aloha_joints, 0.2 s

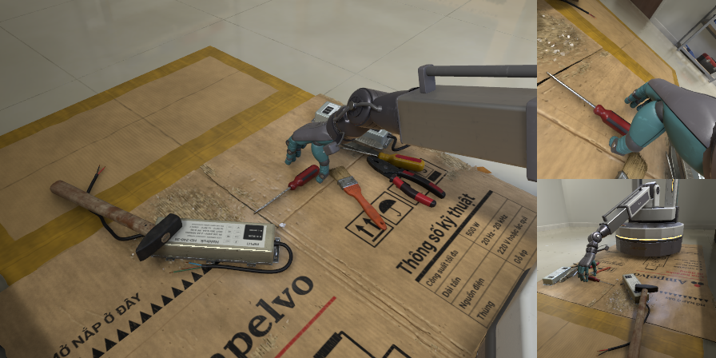R joints 15 65 185 -155 30 148, 752 -125 35, 4 5 -100, 100 1 4, 69, tips 15 6 122, 21 90 123, 4 90 123, -13 90 120, -28 91 104. Torso joints 10. Camera 325 434 655, 51 -53 -68, -72 -69 0
[0.254, 1.136, 0.185, -2.713, 0.515, 2.584, 0.75, 0.015, 0.006, 0.122, 0.021, 0.090, 0.123, 0.004, 0.090, 0.123, -0.013, 0.090, 0.120, -0.028, 0.091, 0.104, 0.010]

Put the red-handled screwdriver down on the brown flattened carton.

[0.230, 1.132, 0.175, -2.734, 0.504, 2.619, 0.75, 0.015, 0.006, 0.122, 0.021, 0.090, 0.123, 0.004, 0.090, 0.123, -0.013, 0.090, 0.120, -0.028, 0.091, 0.103, 0.010]
